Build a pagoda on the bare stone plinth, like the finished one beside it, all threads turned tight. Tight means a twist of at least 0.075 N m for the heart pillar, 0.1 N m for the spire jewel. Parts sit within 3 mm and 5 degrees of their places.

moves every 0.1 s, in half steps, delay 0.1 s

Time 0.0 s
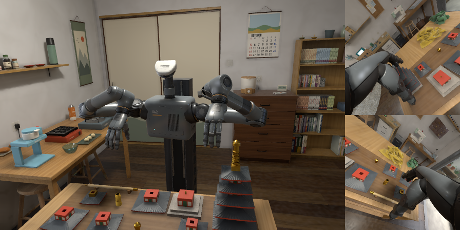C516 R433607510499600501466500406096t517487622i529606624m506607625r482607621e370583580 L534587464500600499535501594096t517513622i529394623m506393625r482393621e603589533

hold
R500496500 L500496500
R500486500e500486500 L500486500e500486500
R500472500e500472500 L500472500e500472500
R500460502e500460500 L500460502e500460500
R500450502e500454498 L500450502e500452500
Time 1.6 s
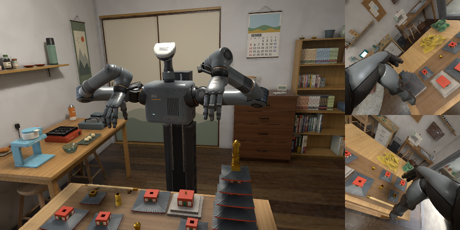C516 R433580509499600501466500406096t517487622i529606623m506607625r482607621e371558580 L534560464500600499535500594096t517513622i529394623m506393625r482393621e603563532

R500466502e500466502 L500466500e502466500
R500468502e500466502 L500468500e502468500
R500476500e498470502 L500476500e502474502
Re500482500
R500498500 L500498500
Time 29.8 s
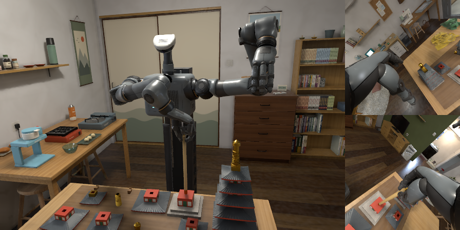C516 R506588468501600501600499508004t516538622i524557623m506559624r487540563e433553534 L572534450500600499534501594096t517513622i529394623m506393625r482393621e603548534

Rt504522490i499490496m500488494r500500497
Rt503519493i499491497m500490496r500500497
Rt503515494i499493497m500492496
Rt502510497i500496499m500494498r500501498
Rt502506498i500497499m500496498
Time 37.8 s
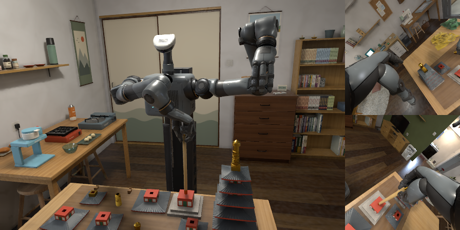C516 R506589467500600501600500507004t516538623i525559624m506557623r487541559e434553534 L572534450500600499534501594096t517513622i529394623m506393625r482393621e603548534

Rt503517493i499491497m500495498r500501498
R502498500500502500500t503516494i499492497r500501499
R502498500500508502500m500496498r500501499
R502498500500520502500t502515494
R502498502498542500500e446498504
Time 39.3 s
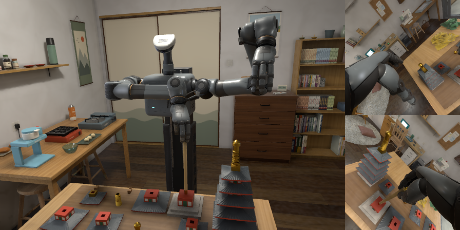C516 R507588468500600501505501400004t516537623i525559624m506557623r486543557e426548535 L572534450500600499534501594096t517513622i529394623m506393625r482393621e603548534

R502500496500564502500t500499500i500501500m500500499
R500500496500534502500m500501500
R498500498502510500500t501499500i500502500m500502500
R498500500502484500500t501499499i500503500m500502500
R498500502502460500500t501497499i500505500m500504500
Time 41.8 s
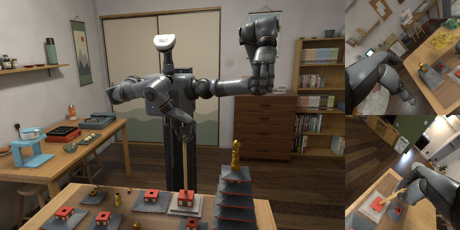C516 R506589467499600501598501482005t517535622i524558624m506555623r487541563e429553535 L572534450500600499534501594096t517513622i529394623m506393625r482393621e603548534

R502500502500594500500t503516494i499490496m500495498r500500497
R504500500500598498500t503518493i499489496m500494497r500500497e476496505
R504498500500600498500
R504498500500604500500r500501498
R504500500500608502500t503517494
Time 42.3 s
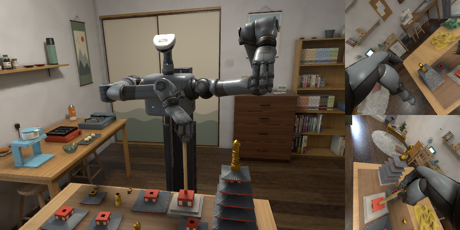C516 R507589467500600501548501412004t516536622i524558624m506555623r487541558e418551537 L572534450500600499534501594096t517513622i529394623m506393625r482393621e603548534

R506500498498610502500e572476489
R504500498498606502500t502512496i499493497m500496498r500501499
R504498498500584502500t501504499i500498500m500499500r500501500e576480497
R502500498500558500500t501500500i500501500m500501500r500499501
R500500498500530500500t500499500i500501500m500501500r500499501
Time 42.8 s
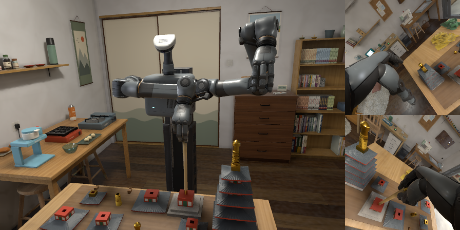C516 R508588467500600500463500407006t516535623i524558625m506556623r487542557e435545534 L572534450500600499534501594096t517513622i529394623m506393625r482393621e603548534

R500500500502504502500t501499500i500502500m500502500
R500500500502478502500t501499500i500503500m500502500
R500500500502454500500t501496500i501506500m500506500r500500501
R500500502502426498500t501495500m500508500r500499505
R498500502502402498500m500506501r500499506e422512507
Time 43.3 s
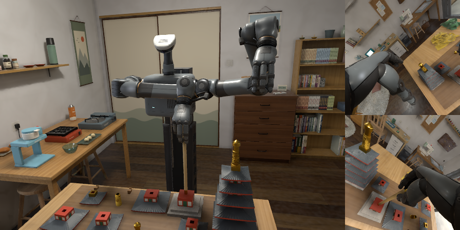C516 R508588467500600501479501402015t516531623i525563624m506561623r487541559e434545535 L572534450500600499534501594096t517513622i529394623m506393625r482393621e603548534

R494500502500392500500i500502500r500499506
R494500502500392498500t500500501r500500504
R498500500502394498500
R498500498502398498500
R498500498502400498500r500500501
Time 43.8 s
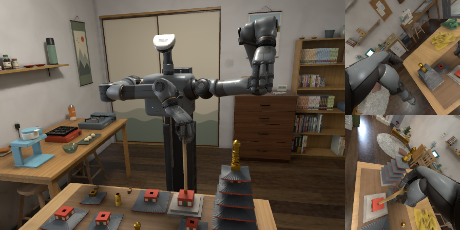C516 R507589467499600501570501428021t517528624i525566624m506566624r487540566e418550537 L572534450500600499534501594096t517513622i529394623m506393625r482393621e603548534

R498498498500400498500t500501500
R500498500500410498500t500506500i500496500m500496500
R500500502500426500500
R500500502500448500500t500505500i500496500m500495500
R500500500500472500500t500503500i500496500m500495500
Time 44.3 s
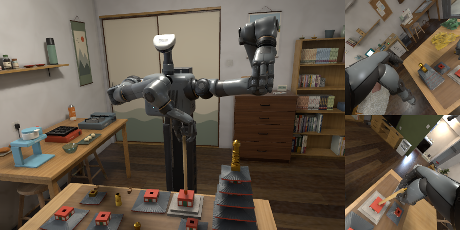C516 R507589467500600501600500499013t517533624i525562624m506562624r487540567e430553535 L572534450500600499534501594096t517513622i529394623m506393625r482393621e603548534

R498500500500490500500t500504499i500499500m500499500
Rt501515495i500495498m500496498r500500498
Rt502516494i500495498m500496497r500500497
Rt502516494i500494498m500495497r500500497
Rt502518493i499491497m500494497r500500497
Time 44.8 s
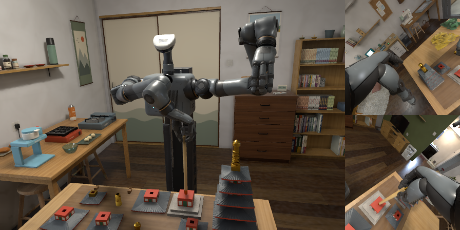C516 R506589467500600501600500507005t517538623i525560624m506558623r487540564e435553534 L571534450500600499534501594096t517513622i529394623m506393625r482393621e603548534

Rt503521491i499489496m500493497r500500497
Rr500500497
R502498500t503522491i499488496m500492497r500500497
Rr500500497
Rt503521491m500493497
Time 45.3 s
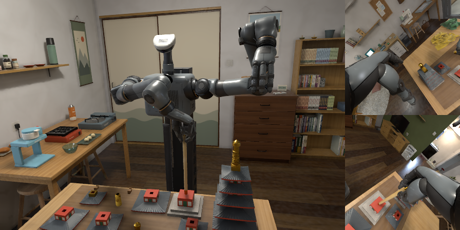C516 R506589467500600501600500507004t517538623i525560624m506557623r487540560e435553534 L572534450500600499534501594096t517513622i529394623m506393625r482393621e603548534

Rt503518493i499490497m500495498r500501498
R502498500500504502500t502516494i499491497m500496498
R504498502500510500500t502514495i499492497r500501499
R504498500500528500500t502513495i499493497m500497498r500501499e464500501
R502498500500552500500t502510497i500495498m500499500r500501499
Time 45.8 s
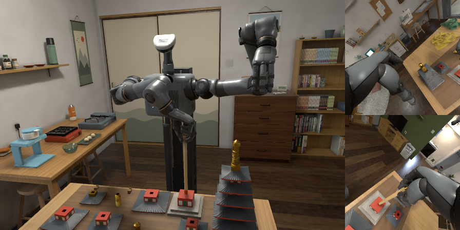C516 R507589467500600501600500501004t516537623i525559624m506557623r487541557e434553534 L572534450500600499534501594096t517513622i529394623m506393625r482393621e603548534

R500498502498574502500t502508498i500496499r500501499
R500500502498588500500t502510496i500494498m500498499
R504500502500596500500t502514495i499493497m500497498
R506500500500598500500e484496503
R506498498500600500500t502517494i499492497m500496498
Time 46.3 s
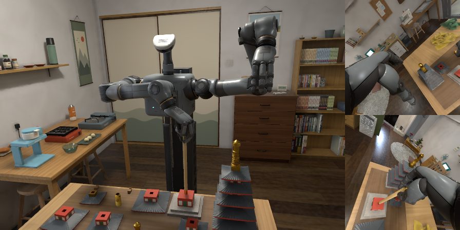C516 R507589468499600501574502433005t517537623i525559624m506557623r486543556e419550537 L571534450500600499534501594096t517513622i529394623m506393625r482393621e603548534

R506498498500604500500t503520492i499490497m500494498
R504498498498606500500t503521492
R502500498498610500500e574470489
R502500496500602502500t502514495i499493498m500496498
R502500496500578502500t501503499i500499499m500499499
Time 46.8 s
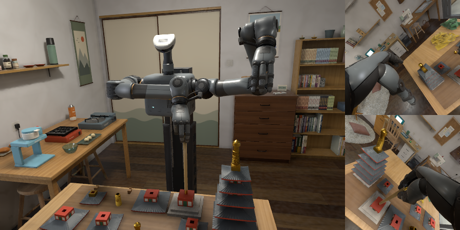C516 R507589468501600501496501400004t516537623i525559624m506557623r486543556e428547535 L572534450500600499534501594096t517513622i529394623m506393625r482393621e603548534

R502500496500552502500t500499500i500501500m500501500
Rt500499500i500502500m500502500
R498500500502500500500t501499500i500503500m500502500
R498500500502474500500t501499500i500503500m500502500e474496501
R498500500502450500500t501495499i500504500m500505500r500499503
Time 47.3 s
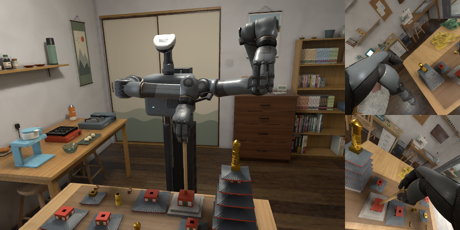C516 R508588467500600500458501409010t516534623i525561624m506560623r486543556e438546534 L572534450500600499534501594096t517513622i529394623m506393625r482393621e603548534

R498500502502422500500t501494500m500505501r500498506
R496500502500400500500i500502501r500498506e420510509
R494500502500390498500i500501501r500499506
R496500502502390498500r500500505
R498498500502396498500
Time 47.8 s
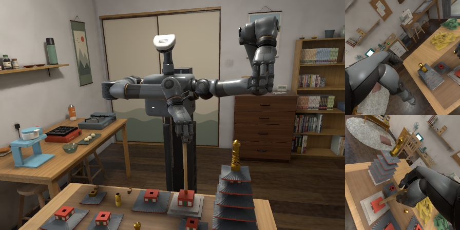C516 R507589467499600501531501405021t517528623i525565625m506565624r487540563e422547536 L572534450500600499534501594096t517513622i529394623m506393625r482393621e603548534

R498498498500400498500
R498500498500402498500
R498500498500404498500t500501500i500498500m500499500
R498500500500414500500t500505500i499494500m500495500
R500500500500428500500
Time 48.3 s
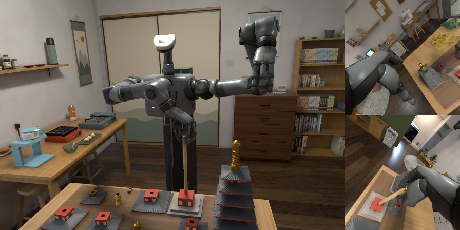C516 R507589467500600501597500476020t517528624i525564625m506564624r487540566e423553536 L572534450500600499534501594096t517513622i529394623m506393625r482393621e603548534

R502498500500450500500t500505500i500495500m500495500
R500500500500474500500t500504500m500497500
Rt500505499i500496499m500498499
Rt501515495i499491497m500494497r500500498
R498500500500504500500t502520492i499488495m500492496r500500497
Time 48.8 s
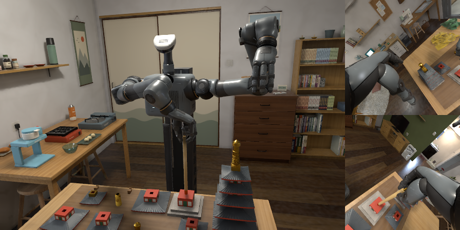C516 R507589467500600501600500507008t517534624i525559625m506558624r487540566e435553534 L572534450500600499534501594096t517513622i529394623m506393625r482393621e603548534

R500500500500510500500t502516494i499489496m500495498r500500497
R500498500500530502500i499488496m500496499r500500497e462496503
R502498500500554502500m500497499r500500497
R502498502498574500500t503514495i499490496r500500497
R500498502498586500500t503513496i499491497m500499500r500500497
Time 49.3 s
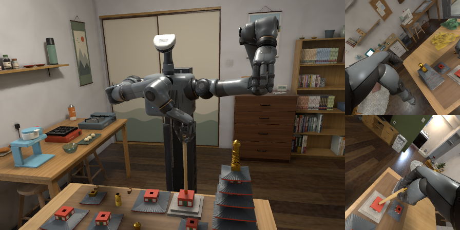C516 R507589467499600501597501478004t516535623i524557625m506554622r487541561e428552535 L572534450500600499534501594096t517513622i529394623m506393625r482393621e603548534

R502500500500592500500t503511497i499493497
R504500500500596500500t503509498i499493498m500501500r500501498e484498503
R504500500500600500500t503507498i499494498m500501500r500501498
R504500500500604500500t503506498
R504500500498608500500i500495499m500501501r500501499
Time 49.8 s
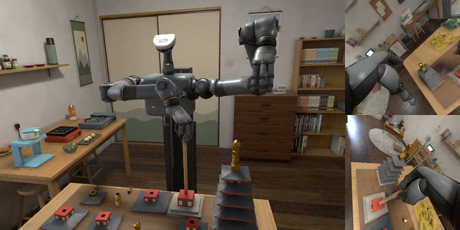C516 R507589467499600502545502411005t516535623i524558625m506555623r487542558e419550537 L572534450500600499534501594096t517513622i529394623m506393625r482393621e603548534

R504500498498610500500i500495498e574472489
R504500498500602502500t502504499i500497499
R502500498500580502500t500501500i500499500m500499500
R502500498500552502500t500499500i500501500m500500499r500499500e554488500
Ri500502500m500501499
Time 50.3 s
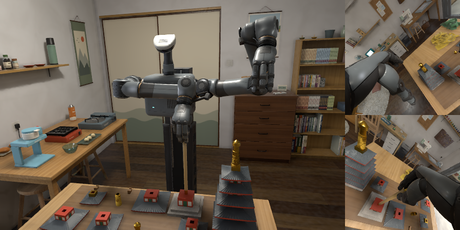C516 R508588467500600500462500408007t516533623i524557625m506557624r487542557e436546534 L572534450500600499534501594096t517513622i529394623m506393625r482393621e603548534

R500500500502498500500t500499500i500504500m500502499
R500500502502474500500t500498500i500504500m500502500
R498500502500450500500t500495500i501507500m500506500r500500503
R498500502500422500500m500507501r500499505
R496500502502400500500t501498500m500505501r500499505
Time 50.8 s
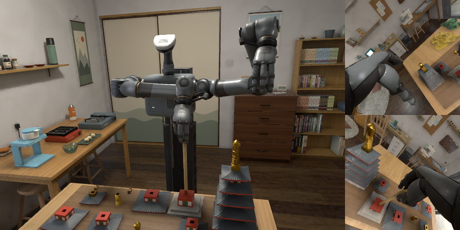C516 R508589467500600501482500402017t516529623i525563625m506562623r487541559e434545535 L572534450500600499534501594096t517513622i529394623m506393625r482393621e603548534

R496500502502392498500r500499506e428516511
R496500500502392498500
R498498500500394498500r500500503
R498498500500398498500
R498498498502402498500r500500501
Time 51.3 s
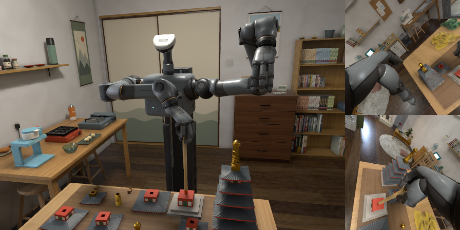C516 R507589467499600501566501425021t517528623i525566625m506565624r487540566e418550537 L572534450500600499534501594096t517513622i529394623m506393625r482393621e603548534

R498500498502404498500i500499500m500499500
R500500500500414498500t500504500i499495500m500496500
R500500500500428500500m500495500
R500500500500452500500t500504500i499494500m500495500
R500500502500474500500t500504500m500496500
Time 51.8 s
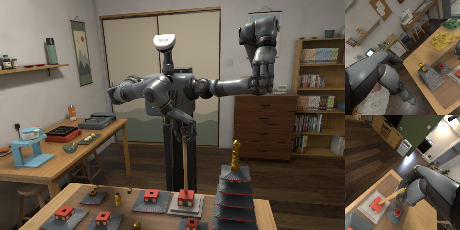C516 R507589467500600501600500500014t517531623i525561625m506561624r487540566e431553534 L572534450500600499534501594096t517513622i529394623m506393625r482393621e603548534

Rt500504500
R498498500t501507498i500495499m500497499
Rt502515495i499491497m500494497r500500497
Rt501512496i499492497m500496498
Rt501511496i499490496m500496498r500500497
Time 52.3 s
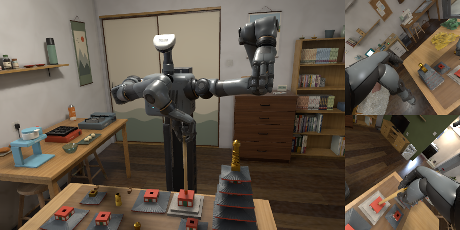C516 R507589467500600501600500507005t517535623i525559625m506556623r487540565e435552534 L572534450500600499534501594096t517513622i529394623m506393625r482393621e603548534

Rt501512496m500497499r500500497
Rt501511496i499491497r500500497
Rt501511497m500498500r500500497
Rt501510497r500500497
Rt501509498i499492498m500499500
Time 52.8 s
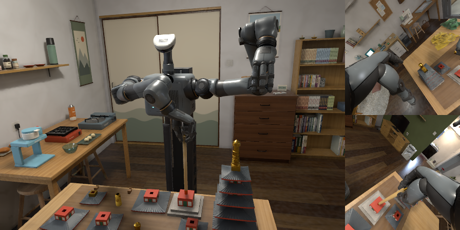C516 R507589467500600501600500507005t517535623i525558625m506555623r487540560e435552534 L572534450500600499534501594096t517513622i529394623m506393625r482393621e603548534

Rt501507498i499494498r500501498
R500500500500504500500t501506498m500501500
R500500500500512500500t501504498i500495498r500501499
R498500500500532500500t501504499i500496499m500501501r500501500
R500498500500554500500t501505499i500495498r500501501e438498506
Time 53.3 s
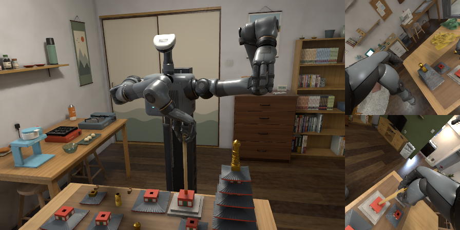C516 R507589467500600501600500503006t517534623i524558625m506556623r487541558e433553534 L572534450500600499534501594096t517513622i529394623m506393625r482393621e603548534

R500500502500574500500t501509498i499493498m500498499r500501500
R500500502500588500500t502510497m500497498
R502500502500596500500t502511497i499493498m500497498r500501499
R504500502500598500500t502509498e484500503
R504500500500600500500t502507498i499494498m500499500r500500499
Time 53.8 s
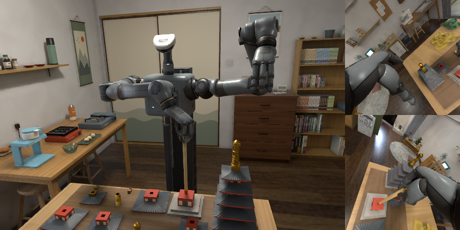C516 R507589467499600501579501438005t516535623i524558625m506555623r486543558e419549537 L572534450500600499534501594096t517513622i529394623m506393625r482393621e603548534

R504500500500604500500t503506498
R504500500498608500500t503505499i500495499m500500501
R504500498498610500500t503504499m500501500r500500501e572468491
R504500498500600502500t501503499i500498499
R502500498500576502500t500501500i500500499m500500499r500499500
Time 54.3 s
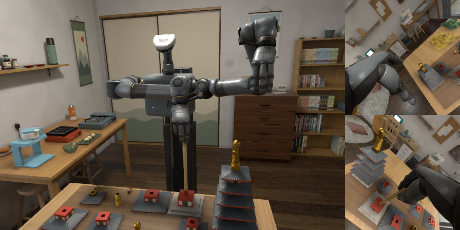C516 R507588467501600500484501401007t516534623i524557625m506556624r486543557e428546535 L571534450500600499534501594096t517513622i529394623m506393625r482393621e603548534

R502500500500548502500t499500500i500502500r500500499
R500502500502522500500t500499500i500503501m500501500
R498500500502496500500t500499500i500503501
R500500502502472500500t500498500i500503500m500502500
R500500502502446500500t500494499i501507499m500507500r500499503e450498502
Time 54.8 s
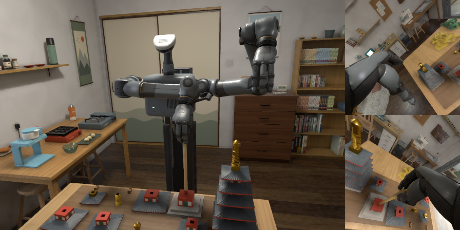C516 R508588467500600501461501408011t516532624i525560625m506558624r486543556e438545534 L572534450500600499534501594096t517513622i529394623m506393625r482393621e603548534

R498500502502418500500t501495499m500509500r500499505
R496500502500398500500t501498500i500504500r500499505
R496500502500392498500m500502501r500499506
R496500500500392498500r500499505e450516510
R498498498500398498500
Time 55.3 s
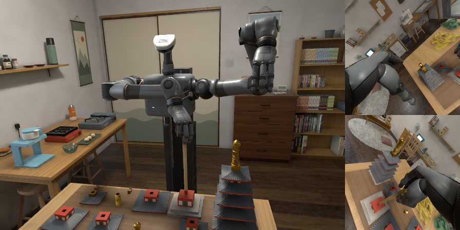C516 R507589467499600501542501409022t516528623i525566625m506567624r487541564e421548536 L572534450500600499534501594096t517513622i529394623m506393625r482393621e603548534

R498498498502402498500r500500502
R498500500502404498500
R498498498500406498500t500501500i500498500m500498500
R500500498500414498500t500505500i499494500m500495500
R500500500500428500500m500495500
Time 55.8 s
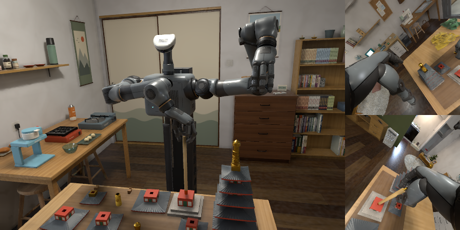C516 R507589467500600501597500476020t516528623i525565625m506565625r487541567e423553536 L572534450500600499534501594096t517513622i529394623m506393625r482393621e603548534

R500500502500452500500t500504500i499494500m500494500
R500500502500474500500t500504500
R498498500t501505499i500496499m500497499
Rt502515495i499492497m500494497r500500497
R498500500500504500500t502516494i499491496m500494496
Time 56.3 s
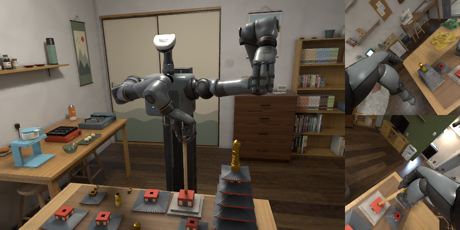C516 R507589467500600501600500508008t517534623i525559625m506557624r487541567e435552534 L572534450500600499534501594096t517513622i529394623m506393625r482393621e603548534

R500500500500510500500t501513496i499490497m500495498r500500497
R500498500498530502500r500500497
R502498500498554502500t501511497i499490497m500498500r500500497e438498506
R500498502500574500500i499492497r500500497
R500500502500586500500t503510497i499494498m500499500r500500497
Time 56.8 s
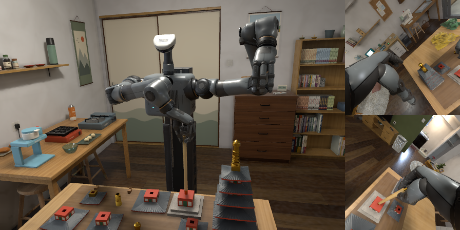C516 R507589467499600501598501478005t515535623i524558625m506554623r487541561e427553535 L572534450500600499534501594096t517513622i529394623m506393625r482393621e603548534

R502500500500592500500t503507498i500495498m500501500
R504500500500596500500t503505498i500496498r500501498e480500505
R504500500500600500500t502502499i500497499m500502501
R504500500500606500500t502503499i500496499r500501500
R504500500498610500500t502507498i500495498m500499499
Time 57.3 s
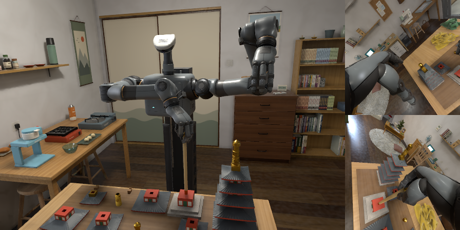C516 R507589467500600502545502411007t516534623i524558625m506556624r487542558e419550537 L572534450500600499534501594096t517513622i529394623m506393625r482393621e603548534

R504500498498610500500t502512497i499493498m500496498e574472489
R502500498500602502500t501508498i500496499m500497499
R502498498500578502500t501502499i500499500m500500501
R502500498500552502500t501499500i500502500m500501501e552492500
Rt501498500i500502500m500502500
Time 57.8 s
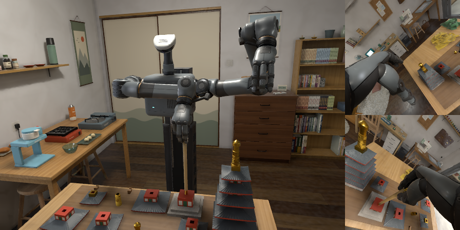C516 R508589467500600500462501408007t516534623i524557625m506557624r487542558e436546534 L572534450500600499534501594096t517513622i529394623m506393625r482393621e603548534

R498500500502498500500t500498500i500503500m500503500
R500500502502474500500t500498500i500504500m500503500
R500500502500450500500t500495500i501507500m500507500r500499502
R498500502500422500500t500497500r500499505
R496500502502400500500i500503500r500499505e422508509
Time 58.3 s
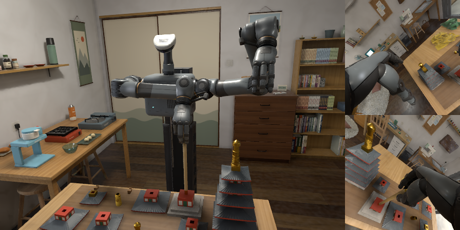C516 R508589467500600501482501402018t516529623i525564625m506563624r487541560e434545535 L572534450500600499534501594096t517513622i529394623m506393625r482393621e603548534

R494500500502392498500r500499505
R496498500502392498500
R498498500500396498500r500500502
R498498498500402498500t501500500r500500501
R498500498500404498500r500500501
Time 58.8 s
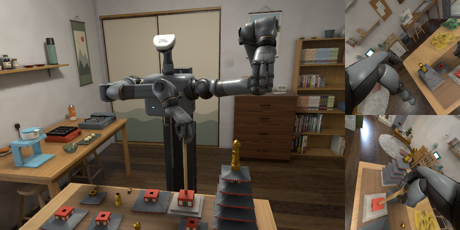C516 R507589467499600501571501430021t516528623i525566625m506566624r487540566e418550537 L572534450500600499534501594096t517513622i529394623m506393625r482393621e603548534

R498500500502404498500
R500500500502414498500t500504500i500495500m500495500
R500498500500426498500
R500500500498448500500i500495500m500495500
R500500500498472500500t500503500i500496500m500496500
